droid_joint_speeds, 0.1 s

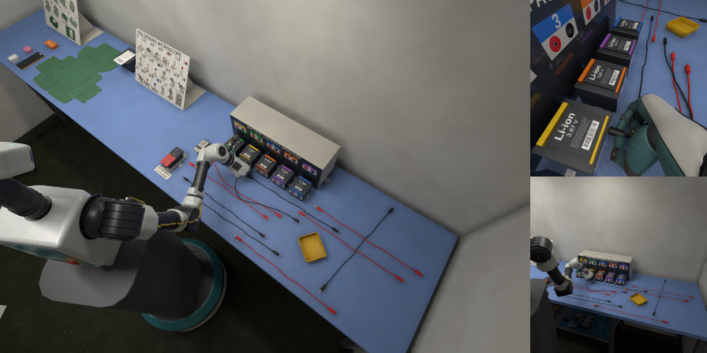R joints 17 10 79 -23 -88 132, 488 -413 26, 51 -6 -86, -52 -81 -26, 1, tips 15 35 106, 18 57 110, 7 45 62, -10 43 56, -22 42 51. Torso joints 442. Base. Camera -206 -626 1207, 48 8 -87, 13 -99 -3

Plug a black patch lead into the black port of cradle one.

[0.00, 0.00, 0.00, 0.00, 0.00, 0.00, 0.92, -0.002, -0.024, 0.012, -0.012, 0.020, -0.006, 0.000, 0.000, 0.000, 0.000, 0.000, 0.000, 0.000, 0.000, 0.000, 0.000, 0.000, 0.000, 0.00]
